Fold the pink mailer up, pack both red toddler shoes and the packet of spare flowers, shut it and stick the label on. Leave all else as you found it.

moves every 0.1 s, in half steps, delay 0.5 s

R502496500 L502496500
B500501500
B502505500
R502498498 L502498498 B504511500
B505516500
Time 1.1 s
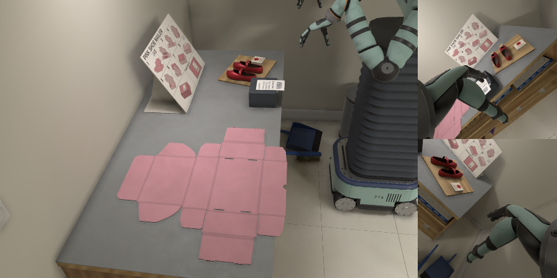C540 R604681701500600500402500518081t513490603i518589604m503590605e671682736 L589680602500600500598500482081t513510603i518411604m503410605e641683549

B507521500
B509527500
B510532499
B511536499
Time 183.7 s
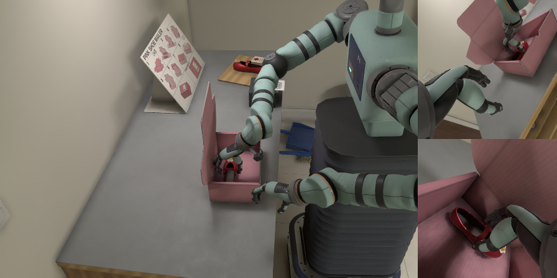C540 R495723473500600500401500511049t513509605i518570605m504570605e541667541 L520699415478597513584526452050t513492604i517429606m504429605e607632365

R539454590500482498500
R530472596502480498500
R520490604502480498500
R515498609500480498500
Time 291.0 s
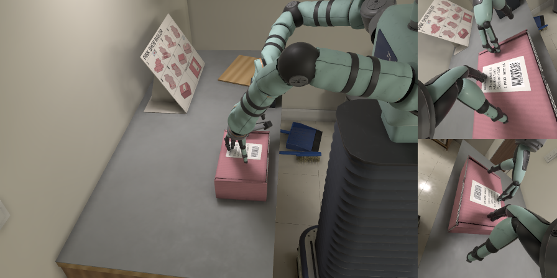C540 R520708511509599510431513429081t513490603i517588605m503590605e563641586 L503707476507598484543483411081t513510603i518411604m504411605e536602427

L528502491
L538502491
L538502491
L526502493
hold
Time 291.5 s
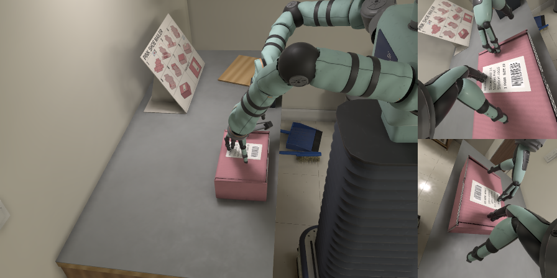C540 R520708511509599510431513429081t513490603i517588605m503590605e563641586 L503707475507599484543483411081t513510603i518411604m503410605e536601427

Lm501501500
hold
hold
hold
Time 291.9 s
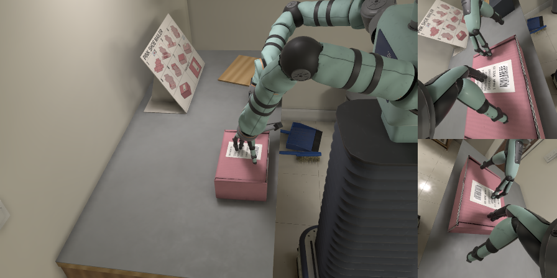C540 R520708511509599510431513429081t513490603i517588605m503590605e563641586 L512707474506599484543483411081t513510603i518411604m503410605e537598428

hold
hold
Lm500502501
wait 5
Lm501502500
hold
R498506502 L498488498
R498486502 L498464498
R500464508503500496500m499507498 L495452483502498500500m499500500
R509448526498500502500m501494501 L497458453504500501500m499499500
R518444544494500507500m502489502 L501466427507500504500
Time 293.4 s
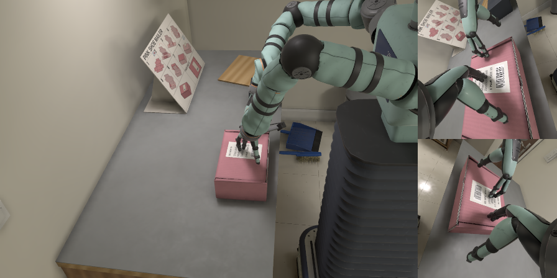C540 R520708511509599510431513429081t513490603i517588605m503590605e563641586 L512707474507599484543483411081t513510603i518411604m503410605e537598428

R521446555492500511500m502489502 L501470414507500504500
R518448561488500510500m501494501 L498474412507500504500
R516450564488500510500 L494476411507500504500
R510462549492500509500 L492478411507500504500
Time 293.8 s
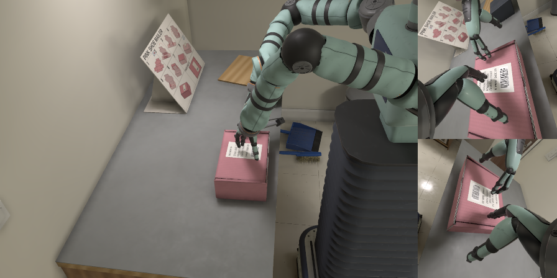C540 R519703513511599510431515429081t513490603i517588605m502602603e565636589 L511700471507599485543484411081t513510603i518411604m504412605e539591421

R506482522 L494478411507500504500
R501496504 L492476411507500504500
L492476411509500504500e556528405
L496482430e545528430
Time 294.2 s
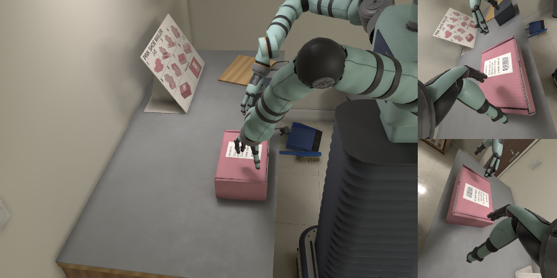C540 R522693524504600504430505428081t513490603i517588605m504591605e575630599 L510695455504599491543490410081t513510603i518411604m503411605e543589403

L500490467502500500500e520512471
hold
R502498502498500500500 L501498504
R502498502
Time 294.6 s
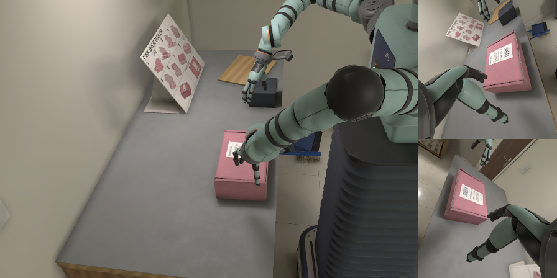C540 R523688531500600500430500428081t513490603i517588605m504590605e583627604 L508690436501600497543497410081t513510603i518411604m503411605e552592381

hold
hold
hold
hold
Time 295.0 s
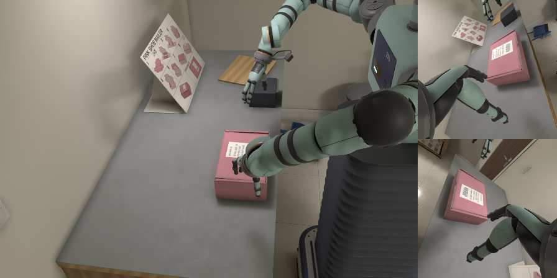C540 R523688530500600500430500428081t513490603i517588605m504590605e583627604 L507688426500600500543500410081t513510603i518411604m503411605e559596371

hold
hold
hold
hold
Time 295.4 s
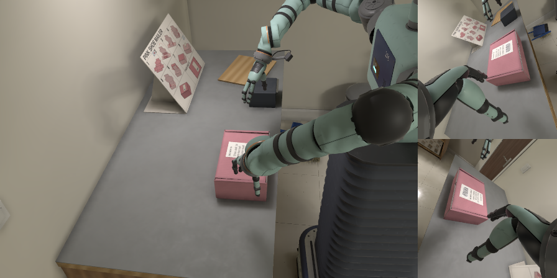C540 R523688530500600500430500428081t513490603i517588605m504590605e583627604 L507688427500600500543500410081t513510603i518411604m503411605e559595371

hold
hold
hold
hold
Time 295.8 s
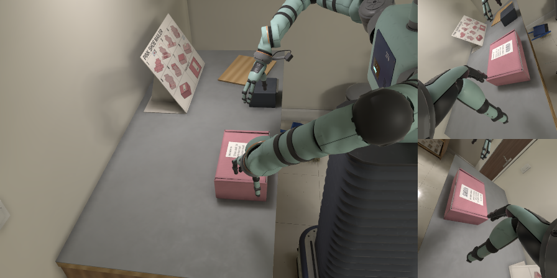C540 R523688530500600500430500428081t513490603i517588605m504590605e583627604 L507688427500600500543500410081t513510603i518411604m503411605e559596371

hold
hold
hold
hold
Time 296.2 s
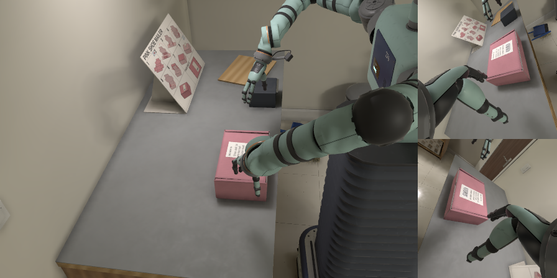C540 R523688530500600500430500428081t513490603i517588605m504590605e583627604 L507688427500600500543500410081t513510603i518411604m503411605e559595371

done
